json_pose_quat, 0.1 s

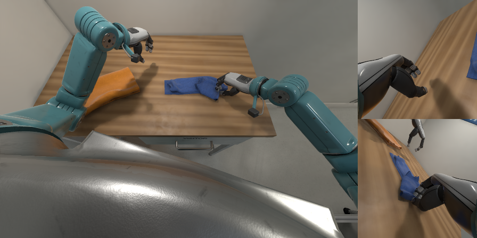R 498 -61 866, 17 25 -95, 52 80 30, 1, tips 16 44 121, 21 59 125, 5 60 124. L 532 281 938, 23 7 -97, -96 15 -22, 40, tips 15 -20 124, 21 -74 125, 4 -75 125. Base. Camera 146 17 1284, 39 12 -91, 30 -96 0
{"right": {"position": [0.498, -0.061, 0.866], "rotation": [0.045, 0.279, 0.948, 0.146], "gripper": 0.001, "thumb": [0.016, 0.044, 0.121], "index": [0.021, 0.059, 0.125], "middle": [0.005, 0.060, 0.124]}, "left": {"position": [0.532, 0.281, 0.938], "rotation": [0.114, -0.648, 0.751, -0.048], "gripper": 0.040, "thumb": [0.015, -0.020, 0.124], "index": [0.021, -0.074, 0.125], "middle": [0.004, -0.075, 0.125]}, "base": [0.000, 0.000, 0.000]}

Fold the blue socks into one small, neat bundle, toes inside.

{"right": {"position": [0.500, -0.050, 0.893], "rotation": [0.039, 0.259, 0.955, 0.140], "gripper": 0.000, "thumb": [0.018, 0.060, 0.114], "index": [0.020, 0.045, 0.119], "middle": [0.005, 0.054, 0.122]}, "left": {"thumb": [0.015, -0.020, 0.125], "index": [0.021, -0.075, 0.125], "middle": [0.004, -0.074, 0.125]}}
